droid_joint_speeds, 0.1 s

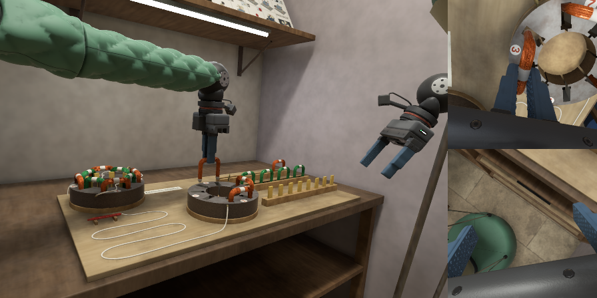R joints -24 22 -3 141 41 -86 -35, 413 -193 995, 27 47 -84, 86 -51 0, 110. L joints 52 41 -76 108 59 -88 -14, 668 132 974, 0 0 -100, -98 -20 0, 12. Torso joints 931. Base. Camera -12 406 1115, 89 -42 -15, -42 -91 6

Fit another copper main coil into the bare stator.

[0.00, 0.00, 0.00, 0.00, 0.00, 0.00, 0.00, 0.00, -0.03, 0.00, -0.01, -0.04, -0.03, 0.04, -0.02, 1.00, 0.000, 0.000, 0.000, 0.00]
